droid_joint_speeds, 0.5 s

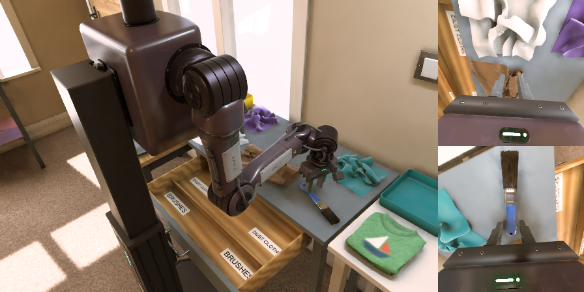R joints -1 -1 -6 97 62 -97 -132, 420 -228 852, 3 13 -99, -97 25 0, 36. L joints 26 40 -43 102 -80 -39 33, 419 149 887, 10 -18 -98, 99 0 10, 28. Torso joints 847. Base. Camera -241 -683 1613, 45 67 -59, 78 -61 -10

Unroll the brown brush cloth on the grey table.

[-0.02, 0.35, -0.61, 0.28, 0.04, -0.04, 0.26, 0.68, 0.00, 0.00, 0.00, 0.00, 0.00, 0.00, 0.00, 0.75, 0.000, 0.000, 0.000, 0.000]
